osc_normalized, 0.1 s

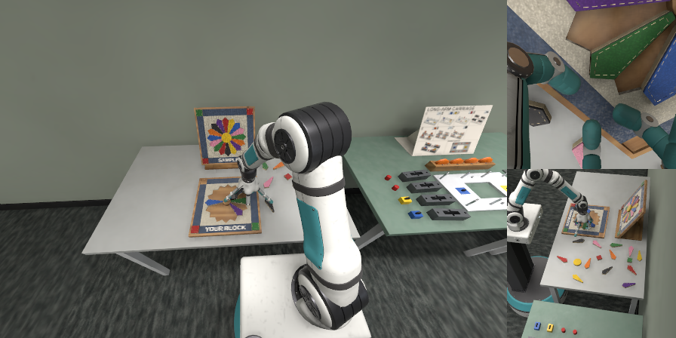R 483 181 56, 0 0 -100, 100 -9 0, 40, tips 0 -28 133, 113 -37 129, 16 23 133, -16 23 133, -111 -36 131. Base. Camera 20 184 797, 66 -4 -75, -5 -100 0

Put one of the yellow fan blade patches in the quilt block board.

[0.005, -0.163, 0.004, 0.003, -0.002, -0.183, 0.49, 0.000, 0.000, 0.000, 0.000, 0.000, 0.000, 0.000, 0.000, 0.000, 0.000, 0.000, 0.000, 0.000, 0.000, 0.000, 0.000, 0.000, 0.000]
